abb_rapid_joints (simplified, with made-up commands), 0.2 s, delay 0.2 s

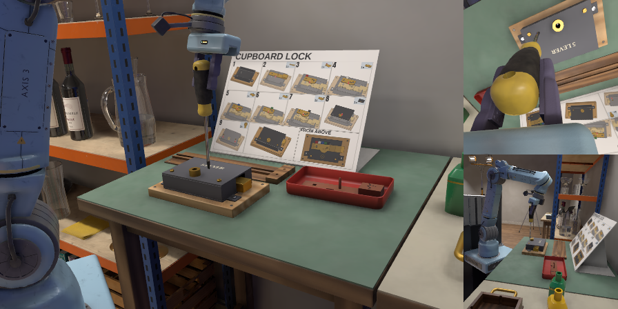R joints 4 8 19 92 -43 119 -45, 415 73 254, -27 -7 -96, -32 95 2, 31. Torso joints 385. Base. Camera 124 -684 375, 40 86 -32, 90 -44 -7
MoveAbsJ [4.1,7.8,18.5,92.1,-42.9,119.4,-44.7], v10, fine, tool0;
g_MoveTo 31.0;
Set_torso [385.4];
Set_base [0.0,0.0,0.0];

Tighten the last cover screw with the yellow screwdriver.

MoveAbsJ [0.1,6.6,24.5,93.6,-46.8,120.3,-69.0], v150, fine, tool0;
g_MoveTo 0.5;
Set_base [0.0,-0.1,0.0];
